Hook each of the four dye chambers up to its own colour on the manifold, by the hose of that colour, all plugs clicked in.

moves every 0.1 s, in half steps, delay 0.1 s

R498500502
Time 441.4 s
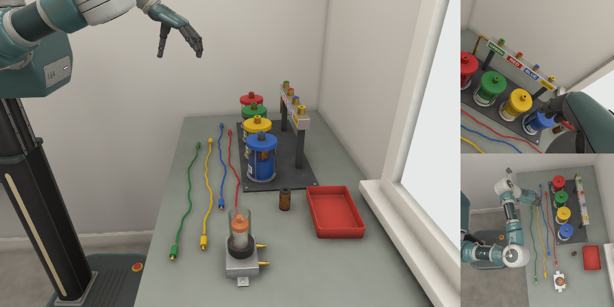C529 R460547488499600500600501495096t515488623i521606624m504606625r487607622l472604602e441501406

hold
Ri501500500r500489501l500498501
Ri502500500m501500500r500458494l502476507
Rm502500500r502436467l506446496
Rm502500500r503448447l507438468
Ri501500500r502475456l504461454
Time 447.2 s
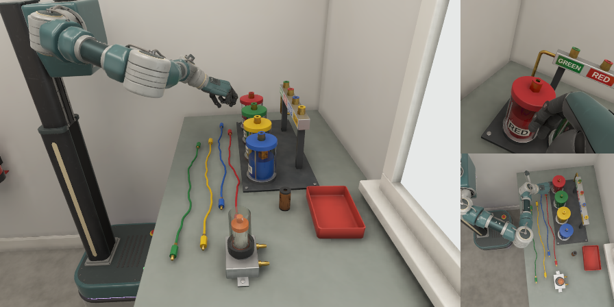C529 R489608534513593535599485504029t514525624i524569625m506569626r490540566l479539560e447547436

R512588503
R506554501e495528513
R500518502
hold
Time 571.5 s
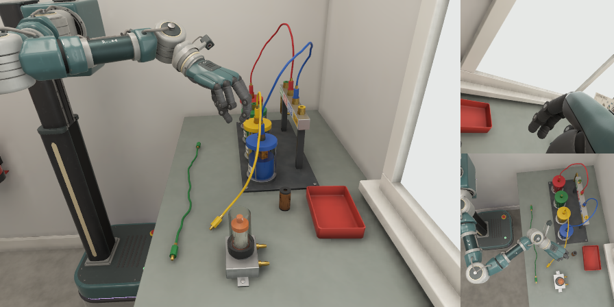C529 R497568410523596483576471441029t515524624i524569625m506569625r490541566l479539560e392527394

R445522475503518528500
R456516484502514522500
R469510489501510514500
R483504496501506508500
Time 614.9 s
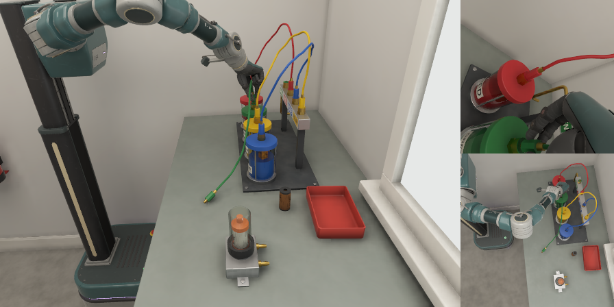C529 R515592513527596488540501591009t514531623i523557625m505554624r491541557l479540552e449505441

Rm500495498r499501499l500501499
R497504506492500503500t504522493i498489496m500491496l500501500
R499506508485500508500t505528489i498486494m500489494r500501499e512510519
R499510508487500507500e511522511
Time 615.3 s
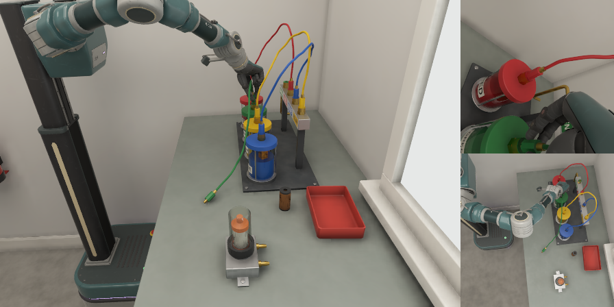C529 R516592513525595484540505591008t514531623i523556625m506553624r490542556l478542551e449504442

R496514504t505529488i497485494m499488494e508526501
R494520499498500502500l500500499e503526494
R492526499e503528494
R494532499e504526496
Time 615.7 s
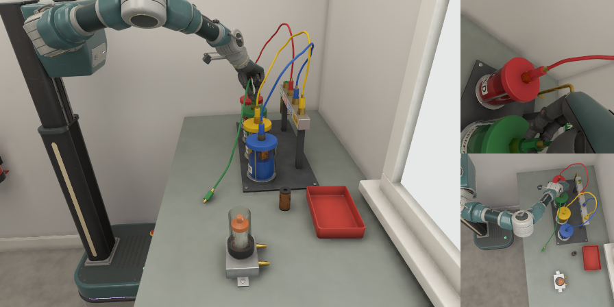C529 R515593514524595480540509591006t512533623i524556625m504552623r490543556l478542551e451507443

R494536497e504522498
R493542495e504522498
R493546493e506524501
R493548493e504522500
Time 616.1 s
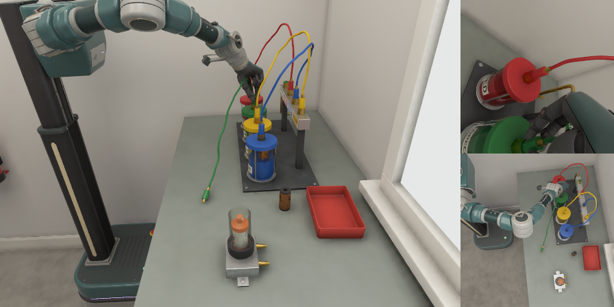C529 R515594514525595481540508591005t511534622i524556625m504551622r490543556l478542551e451509442

Re504522500
hold
hold
hold
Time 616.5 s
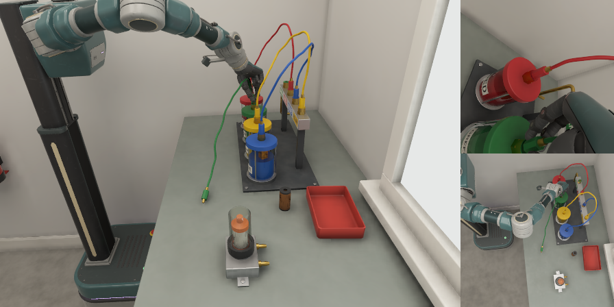C529 R515594514525595481540508591004t511534622i524556625m504551622r490543556l478542551e451510442

R494522499t507523492i497487495m501492497
R496502502496500502500t506520494i497489496m501493498
R494500503493500489500t506518495i498489496m501493498e497502492
R492504501489500473500t505517495m501494498e497512486
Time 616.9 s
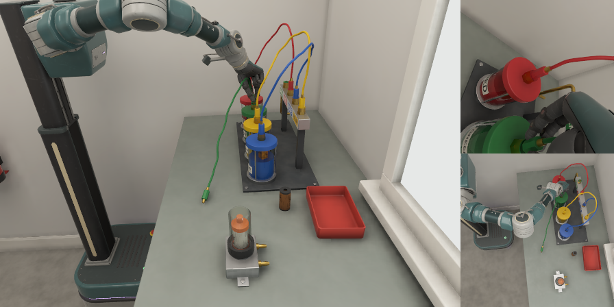C529 R515593514525594479540509591005t512534623i524556625m505551623r490543556l478542551e451509442

R492506499488500463500i498489496
R494508499490500461500t504516495i497490497
R496508498490500461500t504515496
R498508496491500465500m500494497
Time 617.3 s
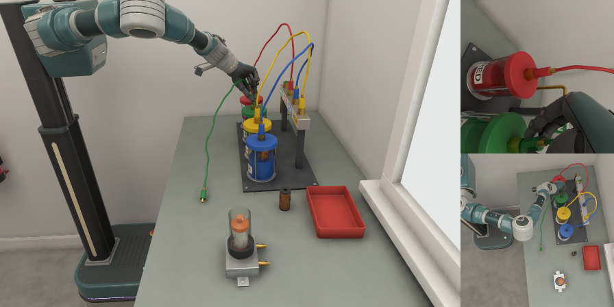C529 R515593514549583473542505591006t513533624i525557626m506551625r490543556l478542551e450513439

R502508496494500476500t503511497i498494498m500499498r500499502l501500501
Rt502502499i498502499m500507500r500498507l501498505
Rt501497500i499507499m500512500r500498506l500499506
Rt501495501i499507499m500513501l501498507
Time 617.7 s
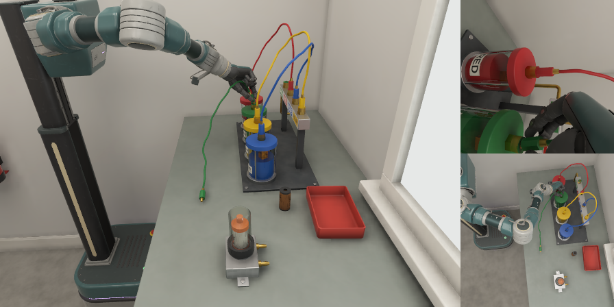C529 R515594514559575471542503591009t514533624i525560626m506555624r490541560l478540553e449519437

Rt501495501i499506500m500508501r500500502
Rt500497500i500503500r500500503l501499503
Rt500499500i499500500
Rt500501500i500499500r500500503
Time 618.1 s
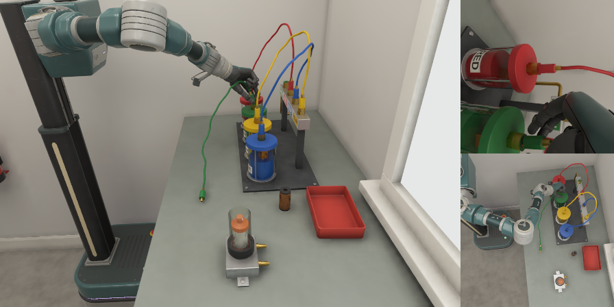C529 R515594513560575470542503591022t515528624i524566625m506565625r490540564l479539559e449520436

R498498502r500500503
Rr500500503
Rr500500501
hold
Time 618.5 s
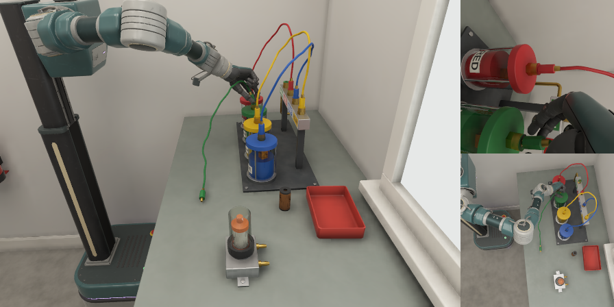C529 R515594513560575470542503591021t515529625i523565625m506565625r490540567l479539560e449520436

Rr500500499
R494496505
R486488505504498502500
R483482508508498503500
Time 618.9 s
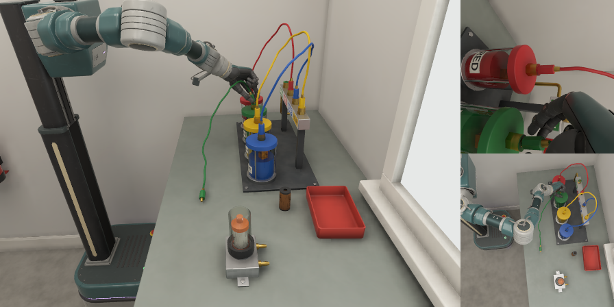C529 R515593514560575471542502591021t515529624i523565625m506565625r490540567l479539560e449520436

hold
R496496502
Rt500502500i500499500m500498500
Rt500505500i500495500m500495500
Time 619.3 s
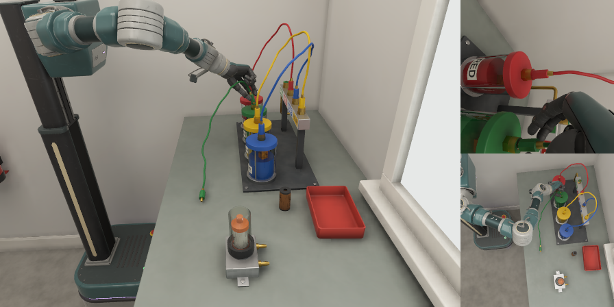C529 R513592514559577474541500591021t515529624i523565625m506565625r490540566l479539560e448519435

Rt500505500
Rt500501500i500495500m500495500
Rt500499500i500495500m500495500
R498500502i500495500m500495500
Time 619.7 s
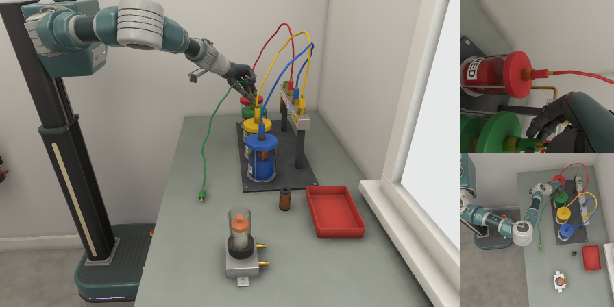C529 R513592514559577474541500591013t515532625i524560626m506560625r490540566l479539560e448519435

Ri500498500m500495500
Rt500508498i500497499m500498499r500500499
Rt501514496i499495498m500496497r500500497l500500498
Rt501519494i499493497m500494496
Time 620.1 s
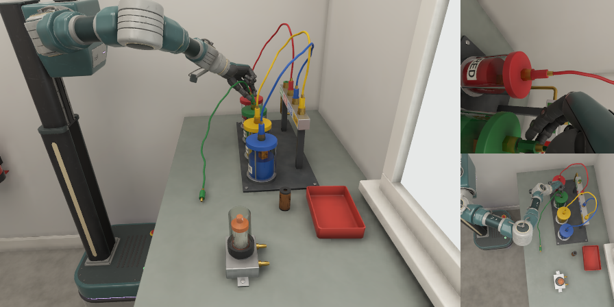C529 R513592514559577474541500591011t515530625i524557626m506556626r490540566l479539559e448519435

Rr500500497l501500497
R500502502505500512500t501517495r500500497
R504506500510500525500r500500497l501501497
R508506497513500531500r500500497e501462512
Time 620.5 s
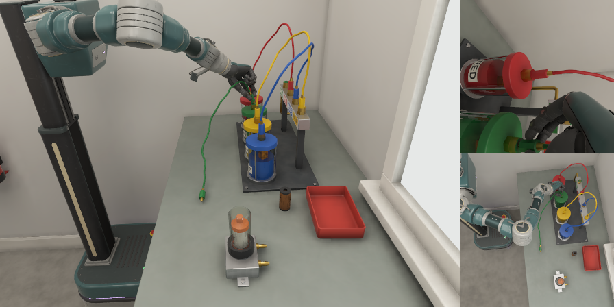C529 R513592514554581476541500591009t515532624i524556625m506556625r490540562l479539556e448518435

R508506497515498533500e502454518
R510508495515500535500r500501497l500500498e502462518
R512508495515500533500e505490514
R508508499510500523500
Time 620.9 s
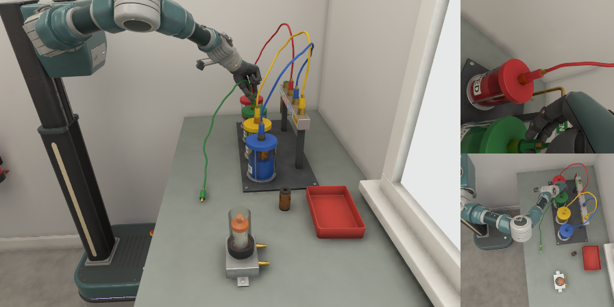C529 R515592514533593485541500591009t514532624i524556625m506556624r490541559l479540554e448509438

Rr500501498l500501498
R496510502
hold
Rr499501499l500501499
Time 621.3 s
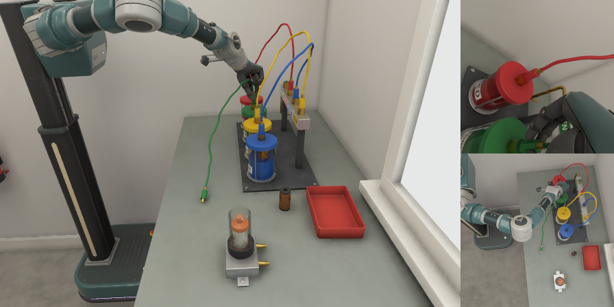C529 R515592513527596488541500591009t513532624i524556625m506556624r490542557l479541552e449509438

Rt503520494i498493498m499493497
R496514502498500502500t505529489i497489496m499488495
R496520500496500502500t505532487i497487495m499487494r500501500
R496526500t505532486i497487494
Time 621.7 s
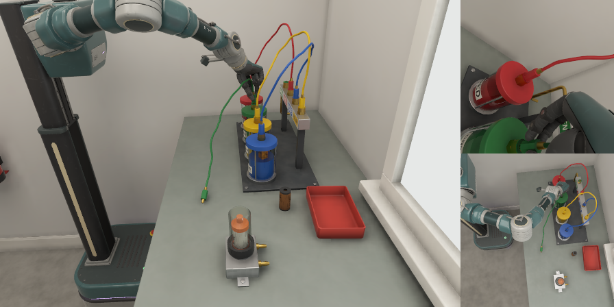C529 R515592513527596488541500591008t513533624i524555625m506556624r490542556l478542551e449509438

R494530499
R494534499m500486493
R494538497e504528496
hold
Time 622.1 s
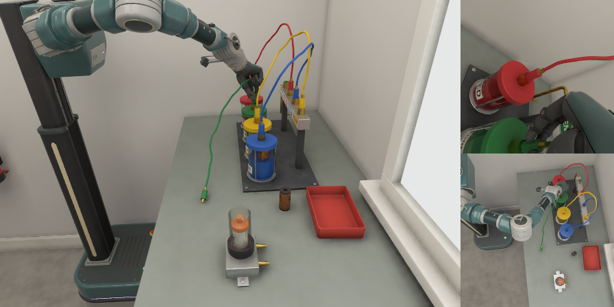C529 R515592514528595487541500591007t511534624i523554624m507557625r490543556l478542551e449509439

hold
hold
hold
hold
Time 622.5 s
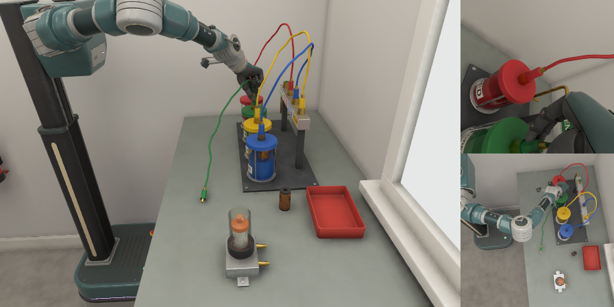C529 R515593514528595488541500591007t510534624i523553624m508557624r490543556l478542551e449511438

hold
R494510501
R496494502
R496492502
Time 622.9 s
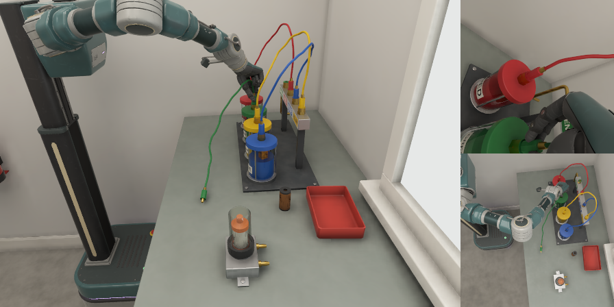C529 R515593514526596487541501591007t510533624i523554624m509558625r490543556l478542551e449511438

hold
R494496503
R494500503i497488495
R494500503498500500500t507523491i498493497m497489495r500499501l500499501
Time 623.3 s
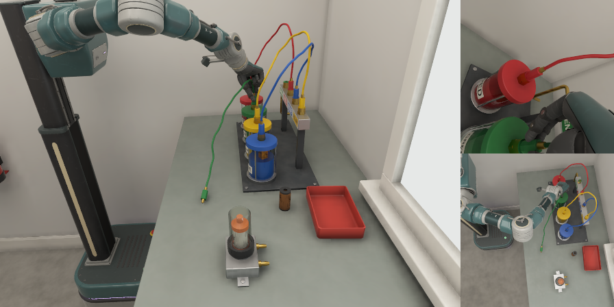C529 R515593514526596487541501591008t511533624i524554624m509558625r490543556l478542551e449511438

Rt505507498i500503500m498499499r500498505l501498505
Rt504496500i501510501m499506500r500499506l500499505
R496500504t505494501i501511501m500508501r500499505l501498507
Rt505494501i500511501m499508501r500500503
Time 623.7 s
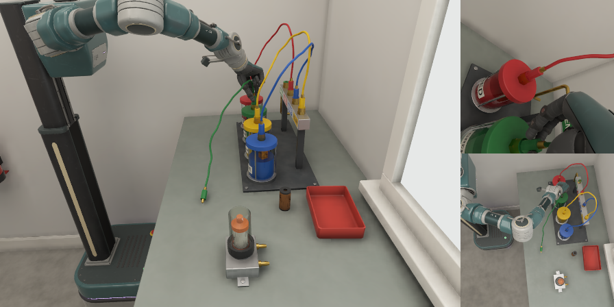C529 R515593513526596486541502591014t513532624i524560625m507561625r490541561l478540555e449511438

Rt502496500i499504500m499504500r500500503
Rt500499500m499501500r500500504
R496494500t499498500i499500500m500501500
R484458500t499497500i500502500m500502500r500499502
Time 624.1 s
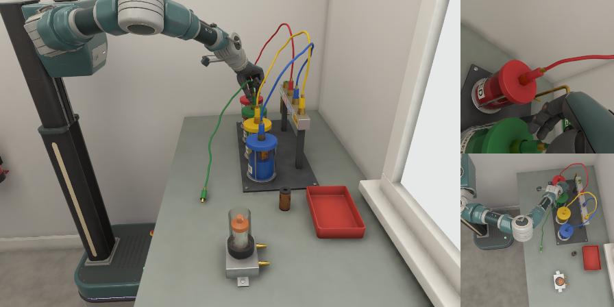C529 R515593514526596486541502591025t516527624i524567625m506567625r490541565l479539559e449511438

R467424493500502500500e473456474
R448436465502516498500t500499500
R434472436504530498500
R430500418506536499500
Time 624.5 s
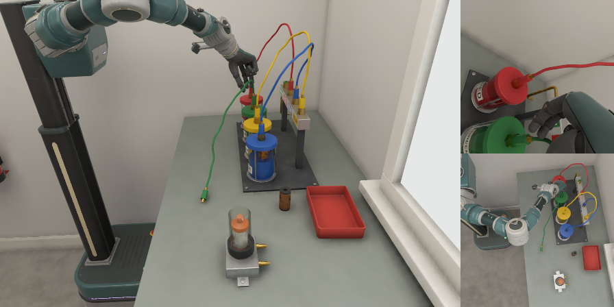C529 R507581508526595485548501588029t515525624i524569625m506569625r490540567l479539559e443503432

R433514414506538499500
R436520416504538500500
R438522418504538500500
R443526413504538500500e425558431
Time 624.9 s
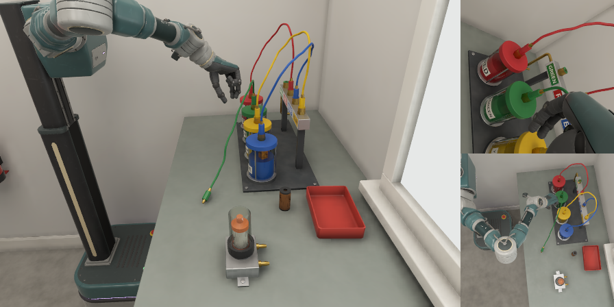C529 R493584489522596483571497571029t515525624i524569625m506569625r490540567l479539559e429507415

R451530408504538500500
R459536406504538500500
R465540407504538500500
R469544407504536500500
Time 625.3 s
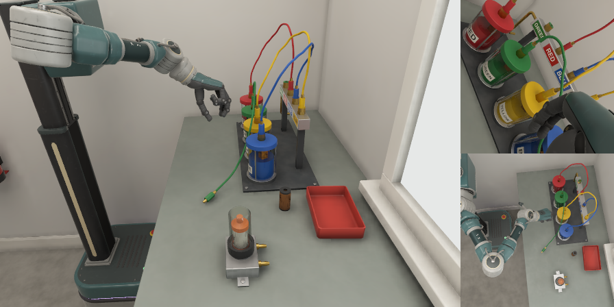C529 R483591468517597481588494547029t515525624i524569625m506569625r490540567l479539559e412518401

R471546406504536500500
R473554410504538498500
R476562416504538498500
R479574428504538500500
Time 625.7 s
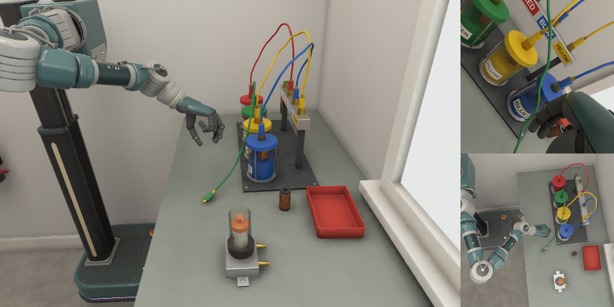C529 R477602448513597480598491520029t515525624i524569625m506569625r490540567l479539559e396526395

R482584437504538500500
R485592445504538498500
R486588455504534498500
R490554475504520498500
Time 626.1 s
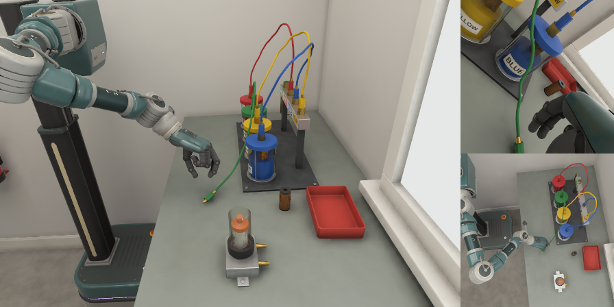C529 R473621434508598481599491492029t515525624i524569625m506569625r490540567l479539559e395530394

R495516492
R498498502500502500500
R498498504
hold
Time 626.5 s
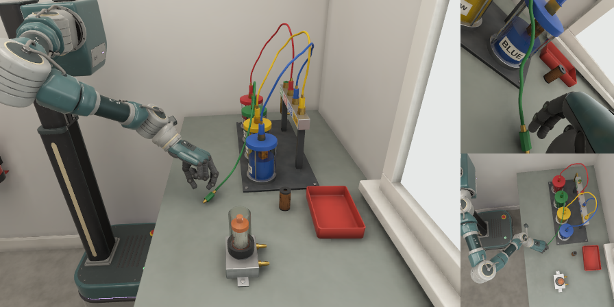C529 R472626432507598482598490486029t515525624i524569625m506569625r490540567l479539559e397532395

hold
hold
R504496500498522500500
R510496497498546500500
R514496499500554500500
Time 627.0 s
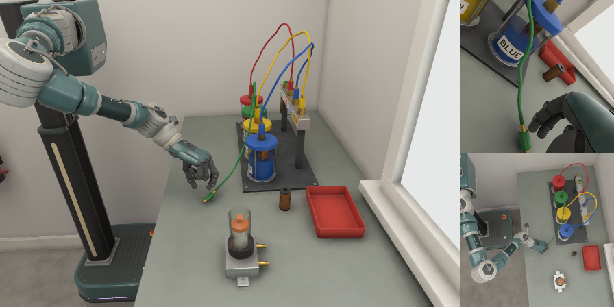C529 R472626431506598481597490479029t515525624i524569625m506569625r490540567l479539559e399532396

R512494497500554500500
R510494495498554500500
R510494495498550500500
R506496499498532500500
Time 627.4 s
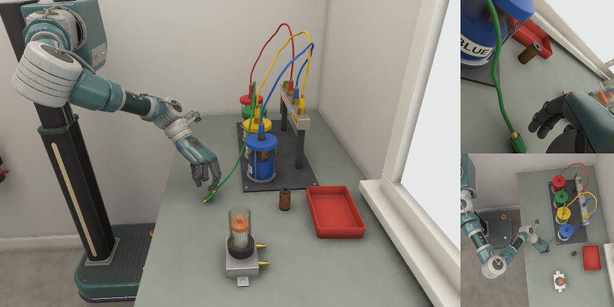C529 R475625430497598480581490442029t515525624i524569625m506569625r490540567l479539559e411535400

hold
hold
hold
hold
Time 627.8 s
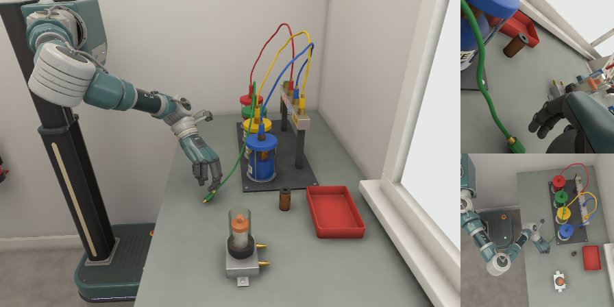C529 R476625430494598479572490431029t515525624i524569625m506569625r490540567l479539559e415536402

R500498502
R502498502
hold
hold
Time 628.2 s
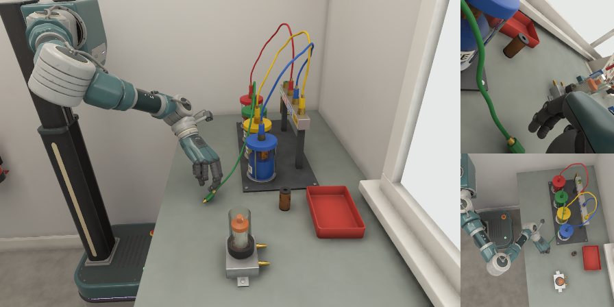C529 R477625430494598479572490432029t515525624i524569625m506569625r490540567l479539559e415536402

hold
R500520502498504502500
R502542502496508502500
R502544504
R500532502
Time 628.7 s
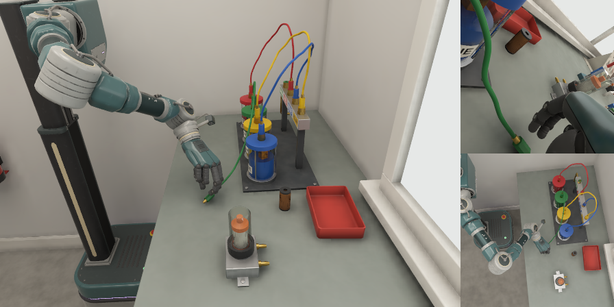C529 R477629430493597478570490430029t515525624i524569625m506569625r490540567l479539559e418538404

R496516502
R496504502
hold
Rt500503500i500497500m500497500
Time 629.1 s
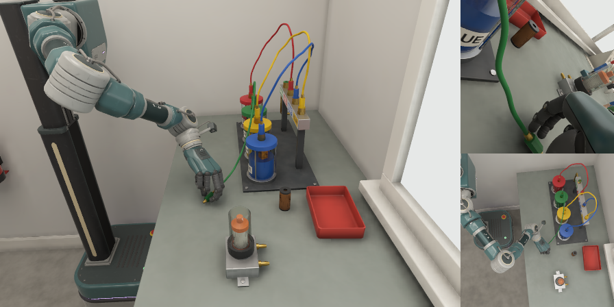C529 R477634430493597478570489429029t515525624i524569625m506569625r490540567l479539559e419541406

Rt500505500i500495500m500495500
Rt500505500m500495500
Rt500505500i500495500m500495500
Rt500504500i500495500m500495500
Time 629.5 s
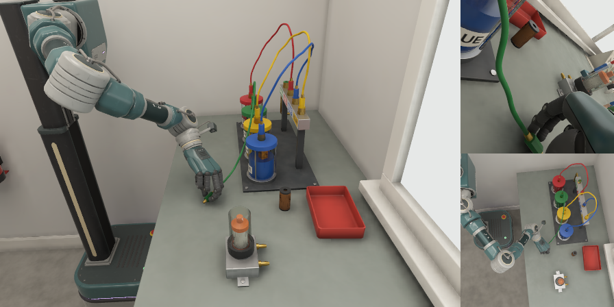C529 R477634430493597478570489429020t515530624i524564625m506564625r490540567l479539559e419541406

Rt500504500i500495500m500495500
Rt500504500i500495500m500494500
Rt499500500m500500499
Rt501510497i499496499m500495498r500500498
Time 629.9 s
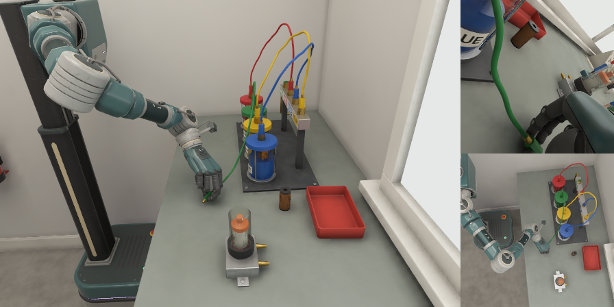C529 R477634430493597478570489429013t515531625i524560626m507560626r490540567l479539559e419541406

Rt502520493i498492497m499492496r500500497l500501498
Rt503528489i498489495m499488494l501500497
Rt503526490r500500497l501500497
Ri498487495m499487494r500500497l501501497
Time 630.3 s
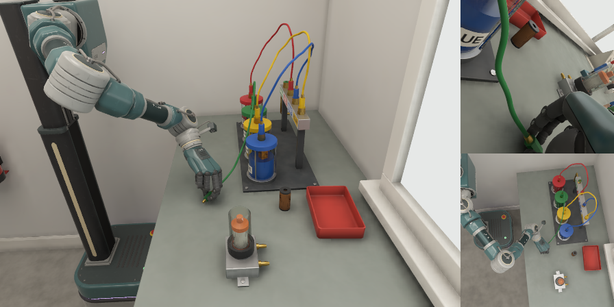C529 R477634430493597478570489429010t515534624i524559625m506560625r490540564l479539557e419541406

Rr500500497l501500497
Rr500500497l500500498
R498492502r500500497l500500498
R497452508505500493500
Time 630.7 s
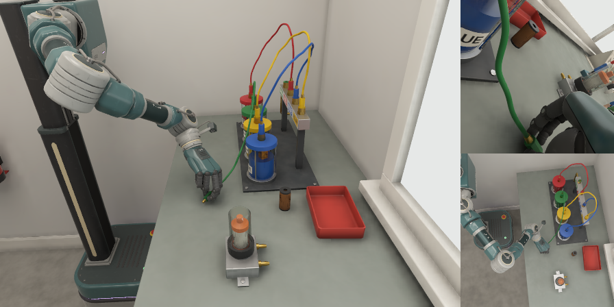C529 R477634430492597478570489429010t515533624i524558625m506559625r490540560l479539554e419541406

R496410518511502487500m500488495r500501497l500501498e463464473
R494392537513502485500e465460475
R495398553515502485500e479468486
R498406564514504483500
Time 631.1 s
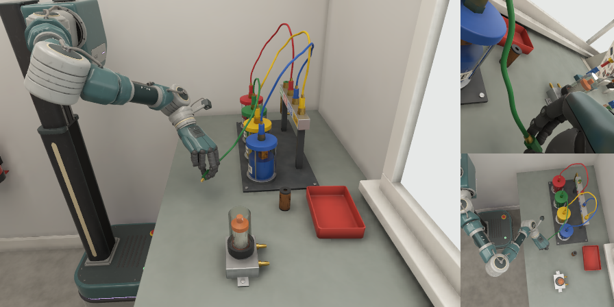C529 R477615436501599486568489428010t516533624i524558625m507559625r490541557l479540552e414535402

R499414572514504483500t502526489r499501499l500501499
R498422581513502485500
R496428587513502485500
R497430591515502485500t502525490r500502499l500501500e543488526
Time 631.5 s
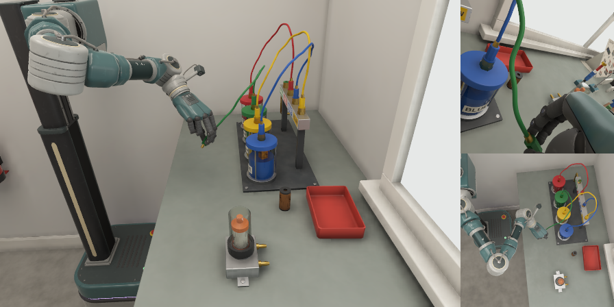C529 R477597452514599496565488425010t516534624i524559625m507559625r490542556l478541551e415531402

R497434593515502485500e549484529
R499434593515502485500e554482535
R499434593515502485500
R497434593515502485500
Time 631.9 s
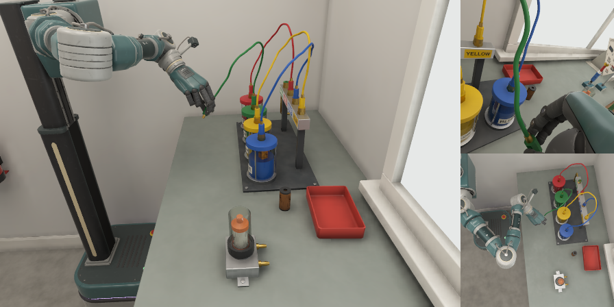C529 R478582472526596507562489422010t516534624i524559625m507559625r490543556l478542551e426528409

R497436591515502485500
R499434591514502483500e556480557
R501434592514502483500e557462567
R511438591515502485500e549450572
